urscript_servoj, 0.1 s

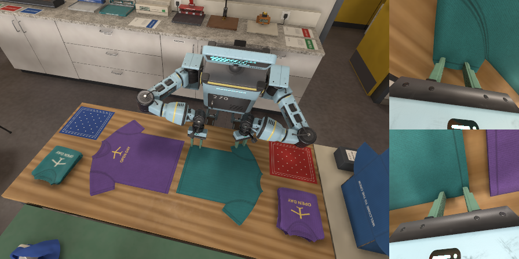R joints 110 41 -104 136 61 -83 99, 366 -147 815, 19 -1 -98, -1 -100 0, 41. L joints 93 36 -88 138 66 -97 130, 301 118 815, 1 0 -100, 50 -86 0, 41. Torso joints 390. Base. Camera 1175 -27 1865, -66 -11 -74, -20 98 4
servoj([1.9233, 0.7191, -1.8159, 2.3653, 1.0658, -1.4433, 1.7238]) # right
rq_move(160) # right
servoj([1.6212, 0.6334, -1.5315, 2.4108, 1.1589, -1.6851, 2.2748]) # left
rq_move(159) # left
set_torso([0.390])
set_base([0.000, 0.000, 0.0000])

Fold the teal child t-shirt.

servoj([1.9157, 0.7007, -1.8162, 2.3561, 1.0594, -1.4455, 1.7341]) # right
rq_move(167) # right
servoj([1.6193, 0.6341, -1.5339, 2.4063, 1.1543, -1.6819, 2.2703]) # left
rq_move(166) # left
